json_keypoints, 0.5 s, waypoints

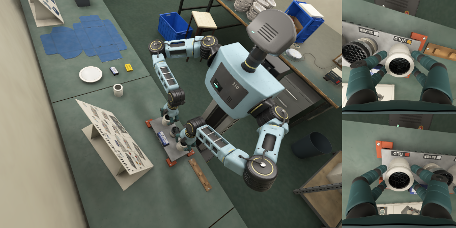R 338 -88 89, 0 0 -100, -10 99 0, 47, tips 19 -32 131, 19 32 131, -19 32 131, -19 -31 131. L 339 87 90, 0 0 -100, -23 97 0, 48, tips 19 32 131, 19 -32 131, -19 -31 131, -19 32 131. Base. Camera 720 264 944, -40 -36 -84, -85 50 19
{"right": {"points": [338.0, -87.9, 209.3, 342.0, -121.7, 89.4, 335.0, -54.7, 89.2], "thumb": [18.7, -32.0, 131.1], "index": [18.6, 31.6, 130.6], "middle": [-18.6, 31.7, 130.9], "ring": [-18.6, -31.2, 130.8]}, "left": {"points": [337.9, 86.8, 209.6, 330.7, 120.0, 89.7, 346.4, 54.0, 89.6], "thumb": [19.1, 32.5, 130.7], "index": [18.6, -31.6, 130.6], "middle": [-18.6, -30.7, 130.6], "ring": [-18.6, 32.5, 131.0]}, "base": [0.0, 0.0, 0.000]}

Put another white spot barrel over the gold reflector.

{"right": {"points": [338.6, -88.1, 208.8, 363.1, -112.7, 88.9, 314.6, -63.6, 88.7], "thumb": [18.7, -32.5, 131.1], "index": [18.6, 32.3, 130.6], "middle": [-18.6, 31.9, 130.8], "ring": [-18.6, -31.8, 130.8]}, "left": {"points": [337.8, 87.0, 209.1, 311.1, 108.1, 89.0, 364.9, 65.8, 89.1], "thumb": [19.1, 32.8, 130.6], "index": [18.6, -32.4, 130.6], "middle": [-18.6, -31.4, 130.6], "ring": [-18.6, 32.1, 131.0]}}
